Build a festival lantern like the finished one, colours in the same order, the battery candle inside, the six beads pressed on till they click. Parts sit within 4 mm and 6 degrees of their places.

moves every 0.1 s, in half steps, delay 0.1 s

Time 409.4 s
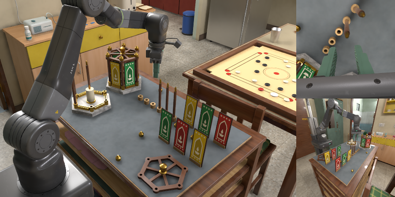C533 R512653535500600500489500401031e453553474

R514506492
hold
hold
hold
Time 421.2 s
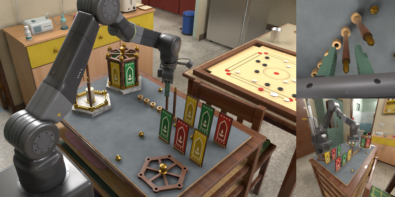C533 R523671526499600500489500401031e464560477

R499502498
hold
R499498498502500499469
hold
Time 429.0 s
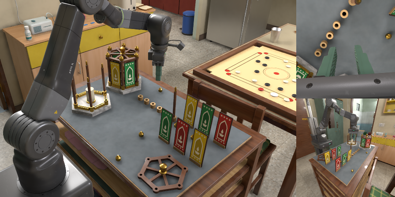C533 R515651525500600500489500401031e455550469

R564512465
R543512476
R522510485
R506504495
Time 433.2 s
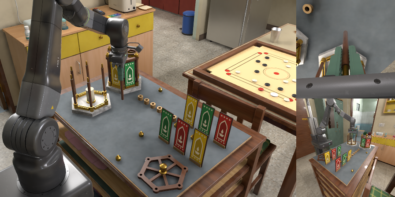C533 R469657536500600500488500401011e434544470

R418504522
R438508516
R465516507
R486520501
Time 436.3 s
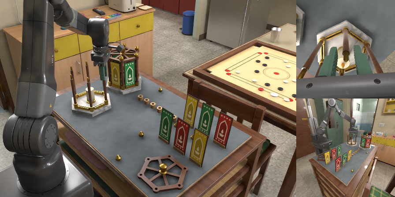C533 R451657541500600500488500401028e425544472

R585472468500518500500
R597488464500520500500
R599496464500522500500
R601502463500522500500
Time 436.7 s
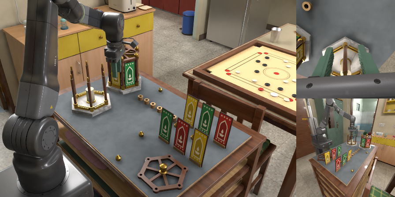C533 R470652535500600500475500403042e431542467

R599504464502520499500
R599504464500520497500
R599506464499520498500
R598508463500520500500
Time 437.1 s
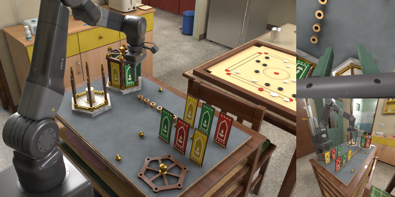C533 R491653527500600500460500408042e441544466

R599506464500522500500
R598506463499522498500
R598508466500520497500
R598510466502520499500
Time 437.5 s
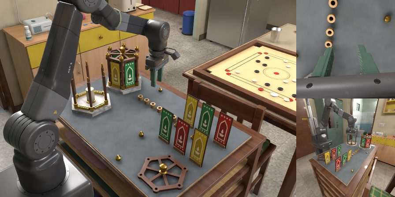C533 R513655520500600500446500416042e453548467

R598510466500520500500
R597512464500520500500
R591514466499520498500
R579514471499518498500
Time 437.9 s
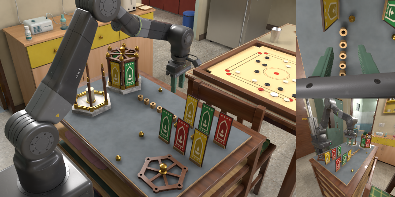C533 R534657513499600500434500425042e465554467

R559514478502514499500
R540514486502510499500
R521510491
hold
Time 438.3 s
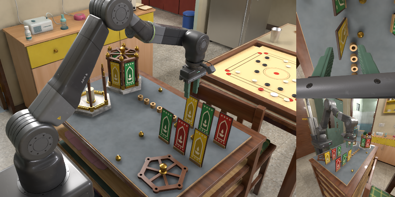C533 R547661509500600500427500432042e474560467

R500498500
hold
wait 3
R497498500
R496498501
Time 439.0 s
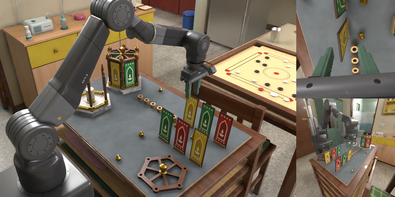C533 R547661509500600500427500431042e475561467

hold
hold
hold
R503508500
R504518502
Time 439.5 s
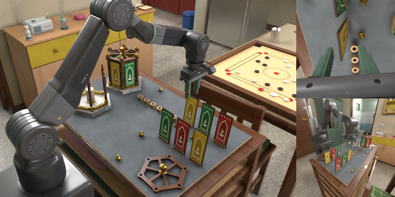C533 R547661509500600500427500431042e475561467

R500528500
R493532495
R491530492
R491522492
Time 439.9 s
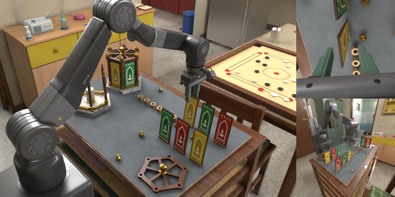C533 R547667509500600500427500431042e476563468

R495510497
hold
R499500498
R498498497500500500460
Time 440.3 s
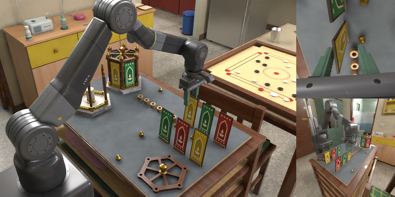C533 R546670508500600500427500431042e477563469

R499498498500500500460
R499498498500500500460
hold
hold
R497498500500500500475
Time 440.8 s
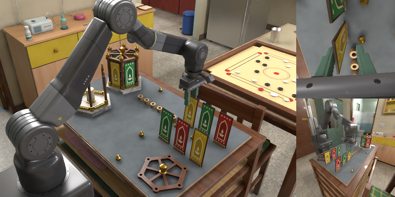C533 R546670508500600500427500431025e477563469

hold
hold
R499498498
R499486498
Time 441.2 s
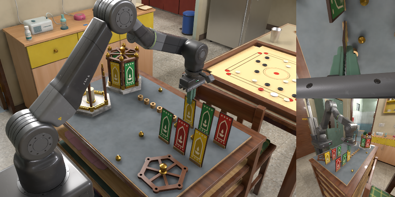C533 R546670508500600500427500431003e477563469

R497468500
R496442501500498500500
R490422503500496500500
R475408507500492500500
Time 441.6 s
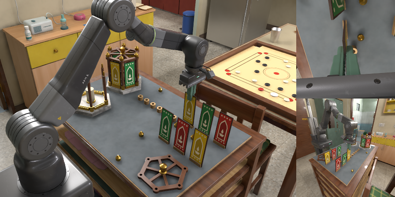C533 R546663508500600500428500431003e475561467

R457404514500490500500
R439412520500490500500
R426424526500490500500
R416436529500490500500
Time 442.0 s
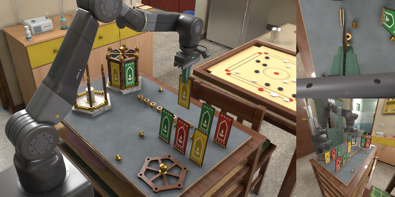C533 R538644511500600500432500426003e465552463

R410444531500490500500
R405454532500488500500
R402460534500488500500
R401466536500490500500
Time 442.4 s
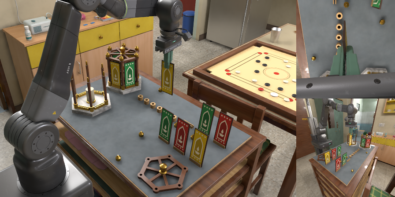C533 R519632518501600500439501421003e452544460

R401470536500490503500
R399474534500490503500
R399478534500490500500
R398480535500490500500
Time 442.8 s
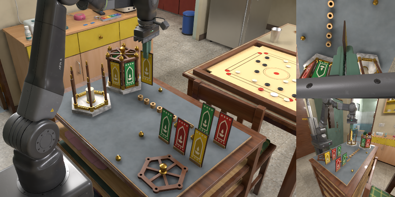C533 R497625526500600500445500417003e440540458

R398480535501488502500
R399482537501488502500
R399482537501490502500
R400482538500490500500
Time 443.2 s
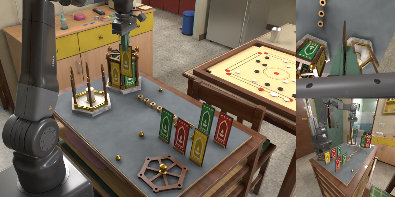C533 R475621534500600500452500412003e431537457

R400480538500490500500
R400482541501490502500
R402482544501490502500
R406482549500488500500
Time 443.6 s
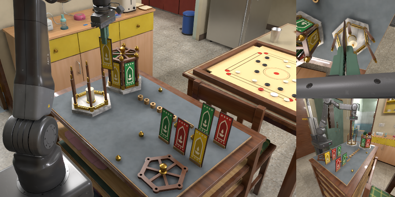C533 R453618543500600500459500409003e424537458

R414486556500488500500
R447500568501490502500
R483522575501490502500
R502558554501492502500
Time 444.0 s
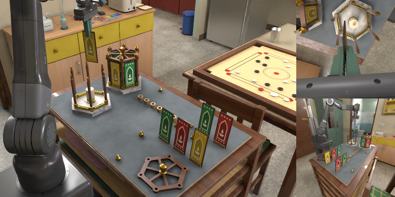C533 R436615556501600500466500406003e418541467

R506590526501494502500
R504604505
R503606498
R502600496
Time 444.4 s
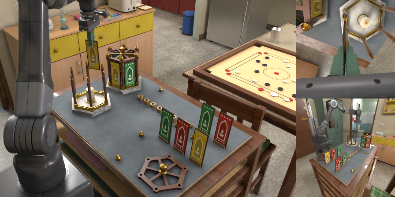C533 R436633564500600500471500404003e419547477

R499588496
R499568496
R500548497
R500532497
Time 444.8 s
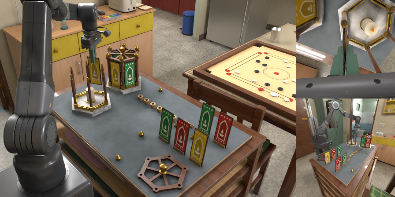C533 R436652564500600500471500404003e419552483

R499522496
R500510497
R500502497
hold
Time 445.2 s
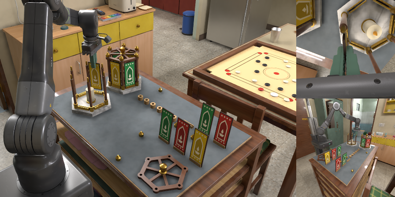C533 R436658564500600500471500404003e419553485

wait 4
R502496496
hold
hold
hold
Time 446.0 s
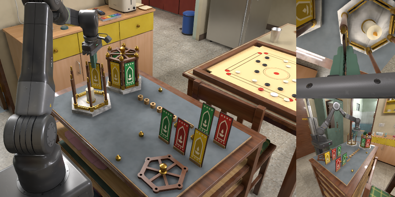C533 R437658564500600500471500404003e419553485

R499500496500498500500
R499504496
R500510497
R500514497
R500516497
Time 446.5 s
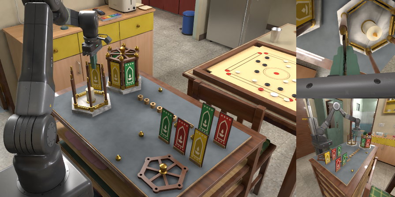C533 R437659564500600500472500404003e419554486

R499514496
R499512496502500499500
R501512494
R501512494
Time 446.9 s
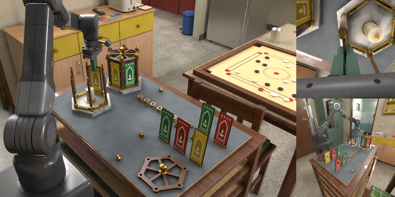C533 R437663564500600501472501404003e419555487

R499512496
R499506496500500500500
hold
R499502496
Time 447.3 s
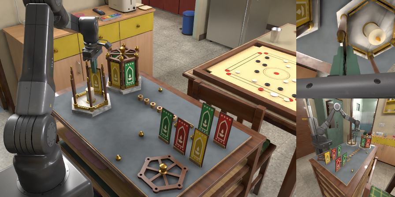C533 R437665563500600501472501404003e419555487

hold
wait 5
R499502496500500500529
hold
hold
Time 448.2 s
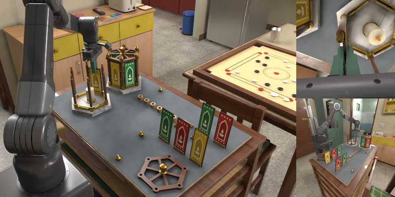C533 R437665563501600502471502404003e419555487

hold
hold
hold
R500490497
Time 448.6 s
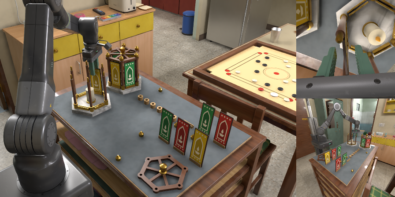C533 R437665563500600501472501404032e419555487

R500476497
R502452496500502500510
R503424495500504500500
R518414481500506500500
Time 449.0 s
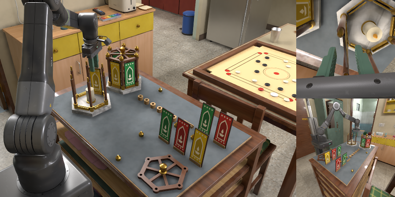C533 R437660563500600501471501404032e419553485

R539420459500510500500
R561442439500512500500
R572466427500514500500
R577484423500514500500
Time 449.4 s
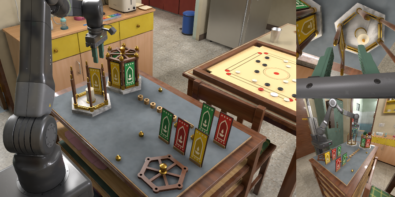C533 R447643554501600501463501407042e422545474

R579496422500514500500
R579504419498514501500
R577508421497512500500
R579512422499512498500
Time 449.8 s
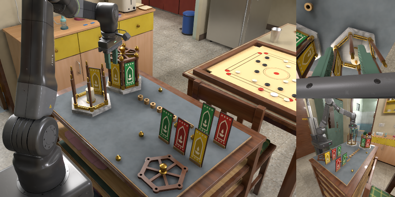C533 R464643537500600501454501411042e428540464

R579516422499514498500
R579516422500514500500
R577518423500514500500
R577520423499514498500
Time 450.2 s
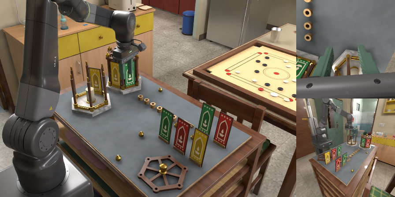C533 R481647521500600501445501416042e434538458

R577520423499514498500
R577520423500514500500
R576522422500514500500
R574524423499512498500
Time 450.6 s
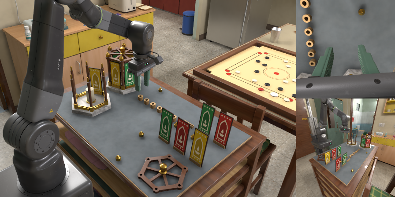C533 R498652504500600501437500423042e442538454

R576524425499512498500
R571524431499512498500
R561524439499512498500
R545522451500510500500
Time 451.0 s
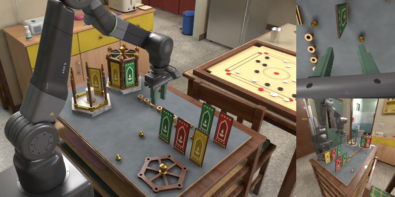C533 R514657489500600500430500429042e451540451

R531518468500506500500
R516512482
R505506493499502498500
hold
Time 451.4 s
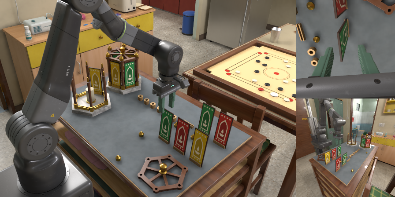C533 R520661483500600500427500432042e457542451

R497498500
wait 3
R497500500
hold
R497498500
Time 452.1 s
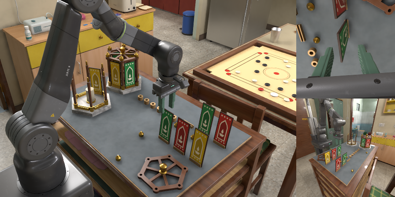C533 R520661483500600500427500432042e457542451

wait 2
R500508500
R501518502
R497528500
R493532495
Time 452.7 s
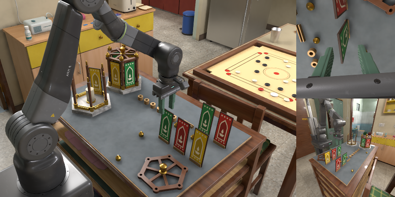C533 R520663484500600500427500432042e458543452

R492530493
R492520493
R493510495
hold
